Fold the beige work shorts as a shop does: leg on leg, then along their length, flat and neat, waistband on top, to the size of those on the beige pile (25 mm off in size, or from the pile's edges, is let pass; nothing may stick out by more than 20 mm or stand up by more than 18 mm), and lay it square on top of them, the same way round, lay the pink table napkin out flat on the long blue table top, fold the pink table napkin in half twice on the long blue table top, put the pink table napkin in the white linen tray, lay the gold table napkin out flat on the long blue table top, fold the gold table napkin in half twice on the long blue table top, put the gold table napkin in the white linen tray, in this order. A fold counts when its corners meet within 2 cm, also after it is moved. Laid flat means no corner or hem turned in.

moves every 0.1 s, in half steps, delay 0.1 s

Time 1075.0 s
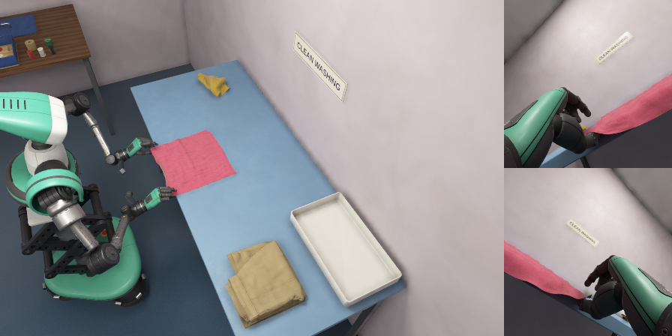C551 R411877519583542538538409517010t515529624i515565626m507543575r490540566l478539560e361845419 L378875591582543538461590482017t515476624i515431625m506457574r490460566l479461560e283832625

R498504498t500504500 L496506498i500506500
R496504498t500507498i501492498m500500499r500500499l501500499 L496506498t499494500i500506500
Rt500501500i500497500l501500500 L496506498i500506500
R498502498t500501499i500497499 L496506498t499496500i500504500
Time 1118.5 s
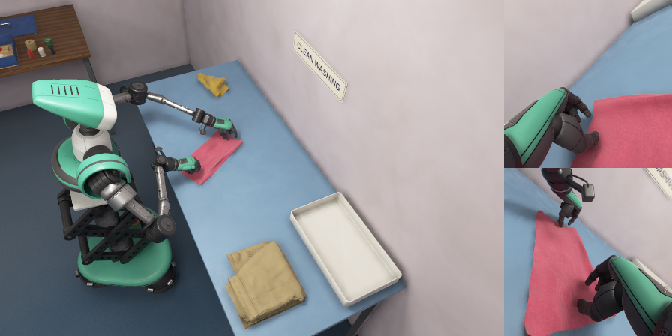C551 R434874554532594513587465536016t515525624i515569626m506544574r490540566l478539559e411847454 L478874609534594501406534499018t515476624i515431625m506456574r490460566l478461559e360818634

R479502511500518500500 L513502481500518500500
R479504511498520500500 L513502479498518500500
R481504513498520500500t500496501 L513504479498518498500
R481502513500518500500 L511504479500518498500
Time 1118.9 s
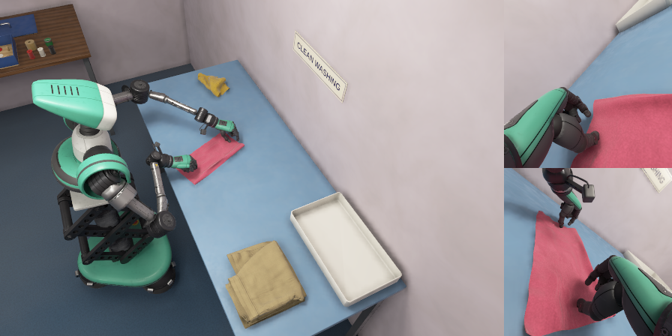C551 R429874556533594509591465524016t515526624i515569626m506544574r490540566l478539559e409852463 L481874605533594496406534511017t515476625i515431625m506456574r490460566l478461559e363815632

R481502515500518500500 L511504479500518500500
R481504515500518500500t501495501 L511502479500518500500
R481504515500518500500 L511502477500518500500t501502500
R481502515498518500500 L507504478500518500500
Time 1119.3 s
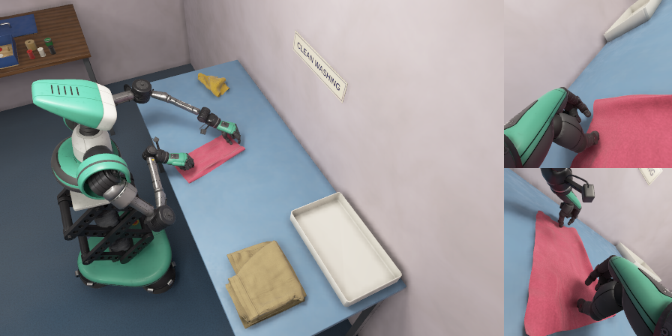C551 R425874558534594505593465512016t515525624i515569626m506544574r490540566l478539559e407856473 L483874600533594492409534523017t515476625i515431625m506456574r490460566l478461559e367813629

R483502515498518500500t501494501 L506504476500518500500
R485502515500516500500 L505504478500518500500
R487502515500514500500 L505504480500516500500
R489502511500514500500t501495500 L503504482500512500500
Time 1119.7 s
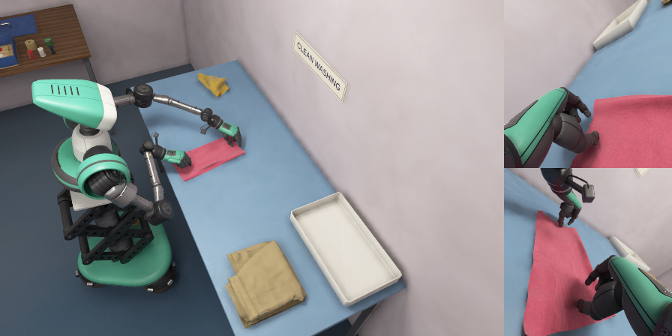C551 R422874561534594500594466500017t515524625i515569626m506544574r490540566l478539559e402860482 L484874596532594488412534535017t515476624i515431625m506456574r490460566l478461559e368818626

R493504508500510500500 L501502486498510500500
R496504504500506498500
R500502502
L500504498
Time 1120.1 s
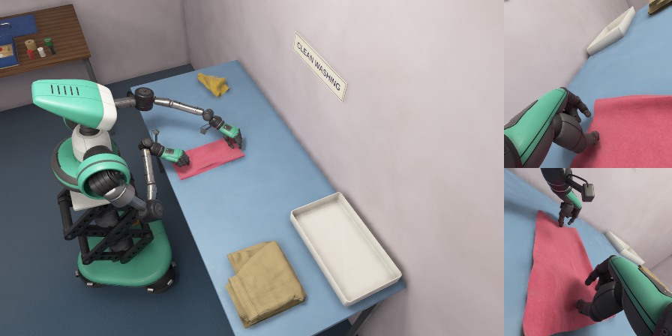C551 R420874563534594498594466493018t515523624i515569626m506544574r490540566l478539559e392866486 L485874593531594485415534541017t515476624i515431625m506456574r490460566l478461559e369820623

hold
hold
R502496500t500497501e478510501 L500496500
R502486500e474512504 L500486500
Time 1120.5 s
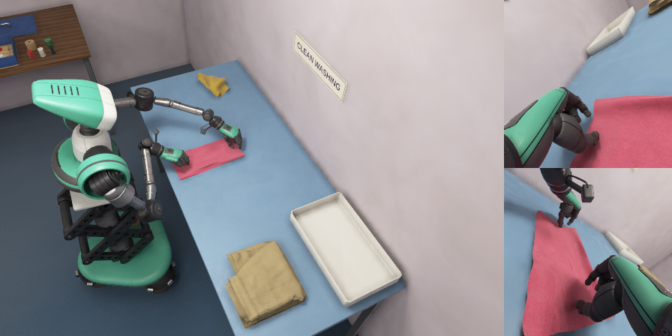C551 R420874563535594498593465493019t515523624i515569626m506544574r490540566l478539559e391866486 L485874593531594485415534541017t515476624i515431625m506456574r490460566l478461559e369820623

R502478500500498500500t500499500e486506505 L500476500
R502472500502494500500t500503500e498500500 L498472500498494498500t500499500
R508478499506488502500t500504499 L496478500494486500500t499499500
R514488499510482501500 L494486502490480501500
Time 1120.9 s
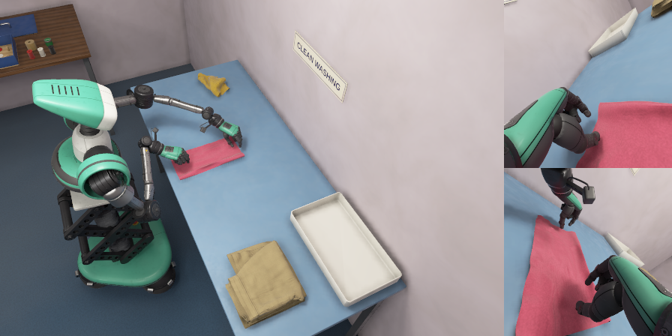C551 R420869563534594500594466495020t515522625i515569626m506544574r490540566l478539559e388867487 L485869593531594485414535538018t516477625i515431625m506456574r490460566l478461559e369818625

R522496501512480503500 L490492503488478499500
R528496502514480503500 L484494503486476499500
R536494504514480503500 L478494503486476501500
R544494505514478501500 L474496504486478501500e472504526
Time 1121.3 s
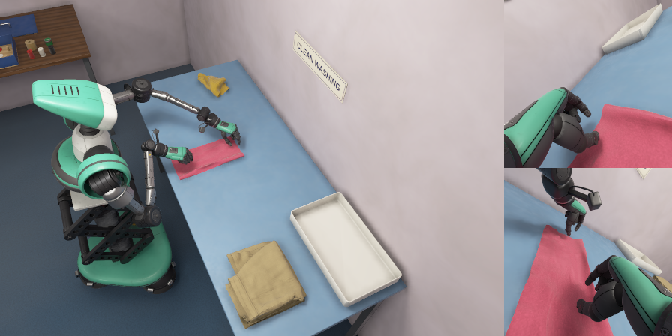C551 R425868564531594513595468506017t515524624i515569626m506544574r490540566l478539559e389867480 L482868593534592482409537520017t515476625i515431625m506456574r490460566l478461559e366811630

R549494507512478501500 L472496504486478501500e462534527
R553494509512480501500 L470498508486476501500e460544525
R555494508512482501500 L471494510488478499500
R555496508512482503500 L470496508490480499500
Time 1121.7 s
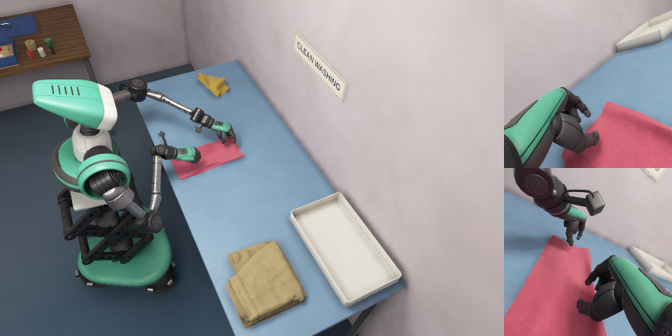C551 R435867566527593525593468517017t515524624i515569626m506544574r490540566l478539559e393865472 L476867594537591479407538501017t515476625i515431625m506456574r490460566l478461559e360815635

R555496508510484501500e524480474 L470494508490482501500
R555496508510484501500 L470496506490482501500
R555496508510486501500 L470496508490482501500
R555496508510486501500 L470498506492484501500
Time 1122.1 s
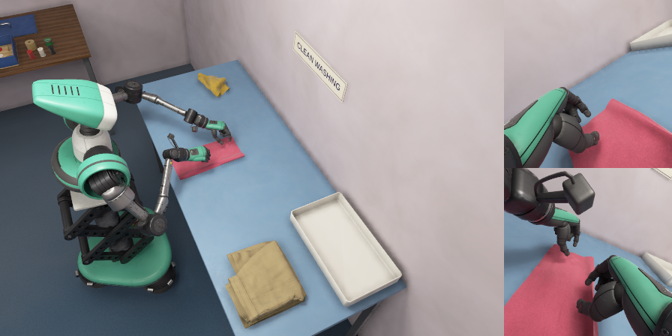C551 R447866568522591535591468526017t515524624i515569626m506544574r490540566l478539559e398862467 L470866596540589477408538486017t515476625i515431625m506456574r490460566l478461559e352821638

R555496508508486501500 L470496506492484499500
R555496508508486501500 L470498506492484499500
R555496508510486501500 L470498506492486501500
R553496509510486501500 L470496506492486501500
